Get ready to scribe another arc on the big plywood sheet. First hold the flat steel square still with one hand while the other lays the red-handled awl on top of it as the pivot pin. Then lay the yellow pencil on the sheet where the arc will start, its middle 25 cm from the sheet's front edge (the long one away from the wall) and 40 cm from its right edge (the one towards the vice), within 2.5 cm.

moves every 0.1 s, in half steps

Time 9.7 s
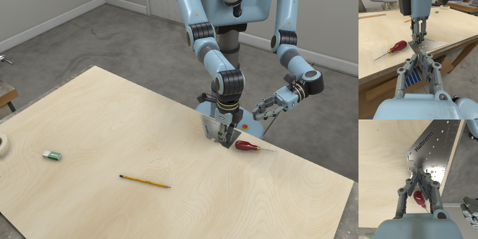C544 R528682415499600500556501583000e512630493 L557671430413528458457500590003e602662533

R503496499500500496500
R508486498497496489500
R523464488490490481500
R537446479484484471540
R550446468483484470540 L501498503
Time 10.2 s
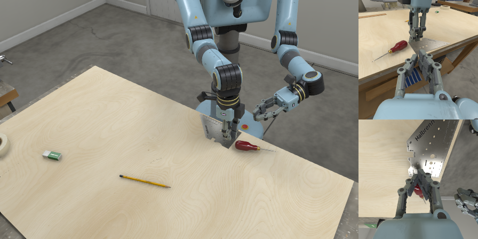C544 R532676413511599494550500586000e510632493 L557671430413528458457500590003e602662533

R552466465484484471540
R545482468488488477540
R533488477491490483535 L499500502
R519492487
R507496495497498496500
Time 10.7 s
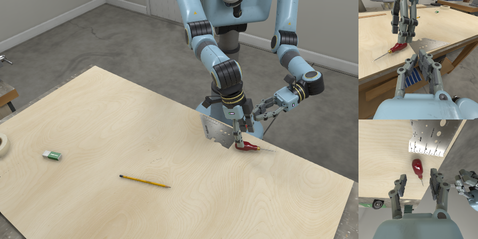C544 R542671406529595487542500591057e510626491 L557672430413528458457500590003e602662533

hold
hold
hold
R502516501500498500496
R503532499500496500500
